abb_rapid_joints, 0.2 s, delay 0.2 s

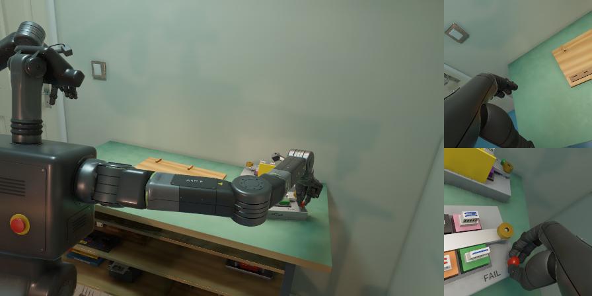R joints 74 92 -60 67 82 -57 14, 432 -746 70, 0 1 -100, 81 -59 0, 8, tips 15 36 123, 24 60 125, 5 59 125, -10 42 56, -22 42 51. L joints 133 36 -62 111 96 -115 75, 386 124 361, 0 0 -100, -100 0 0, 96, tips 15 12 123, 21 -106 124, 4 -106 125, -13 -107 122, -28 -104 102. Torso joints 174. Base. Camera -558 -544 598, 93 10 -34, 14 -99 9
T_ROB_R: MoveAbsJ [74.0,91.8,-60.5,66.8,81.5,-57.1,13.7], vmax, fine, tool0;
T_ROB_R: g_MoveTo 8.4;
T_ROB_R: Set_thumb [15.2,36.0,123.4];
T_ROB_R: Set_index [24.1,59.8,125.3];
T_ROB_R: Set_middle [5.3,59.0,124.9];
T_ROB_R: Set_ring [-10.4,42.5,55.5];
T_ROB_R: Set_little [-21.9,41.6,50.8];
T_ROB_L: MoveAbsJ [132.5,35.7,-61.8,110.7,95.9,-115.2,75.3], vmax, fine, tool0;
T_ROB_L: g_MoveTo 96.0;
T_ROB_L: Set_thumb [15.1,12.0,123.1];
T_ROB_L: Set_index [21.1,-105.7,124.2];
T_ROB_L: Set_middle [4.0,-106.2,125.3];
T_ROB_L: Set_ring [-12.5,-106.9,121.5];
T_ROB_L: Set_little [-28.1,-104.4,102.2];
Set_torso [173.6];
Set_base [0.0,0.0,0.0];

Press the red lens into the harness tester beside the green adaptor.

T_ROB_R: MoveAbsJ [74.0,91.7,-60.4,67.1,81.2,-57.2,14.1], vmax, fine, tool0;
T_ROB_R: g_MoveTo 0.0;
T_ROB_R: Set_thumb [17.2,54.7,116.3];
T_ROB_R: Set_index [21.8,48.7,121.4];
T_ROB_R: Set_middle [5.3,50.6,121.3];
T_ROB_R: Set_ring [-10.6,42.8,55.3];
T_ROB_R: Set_little [-21.5,41.6,50.8];
T_ROB_L: MoveAbsJ [132.5,35.7,-61.9,110.7,95.9,-115.2,75.3], vmax, fine, tool0;
Set_base [0.1,0.1,0.0];
